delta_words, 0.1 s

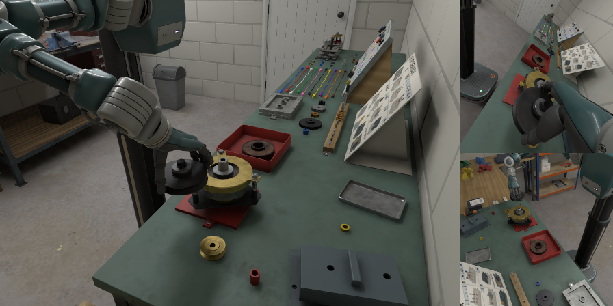R -119 376 546, -2 100 0, 57 1 82, 96, tips 15 -3 125, 21 114 119, 4 114 121, -13 110 120, -28 107 100. Base. Camera 534, -1 51 86, 100 2 0

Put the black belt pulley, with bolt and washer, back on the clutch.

R right 33 up 5 away 34 ccw 4 close 8t499536499i499484505m501487502r501494502l500500500 B500500500
